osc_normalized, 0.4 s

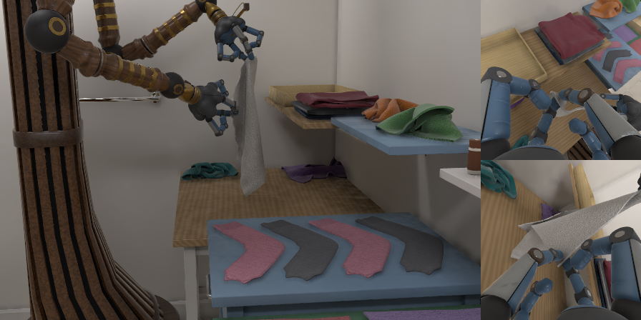R 488 -123 1064, 78 50 -39, 61 -74 28, 1, tips 0 -7 177, 34 0 132, 0 14 180, -34 0 133. L 587 -32 1250, 45 -52 -72, -11 -84 54, 1, tips 0 8 177, 34 0 132, -1 -13 180, -34 0 132. Camera 45 -1943 1282, 25 95 -20, 97 -26 -1

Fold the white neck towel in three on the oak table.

[0.014, -0.113, 0.112, -0.263, 0.059, 0.074, 1.00, 0.000, 0.000, 0.000, 0.000, 0.000, 0.000, 0.000, 0.000, 0.000, 0.000, 0.000, 0.000, 0.031, 0.090, -0.038, 0.103, -0.034, -0.041, 1.00, 0.000, 0.000, 0.000, 0.000, 0.000, 0.000, 0.000, 0.000, 0.000, 0.000, 0.000, 0.000]
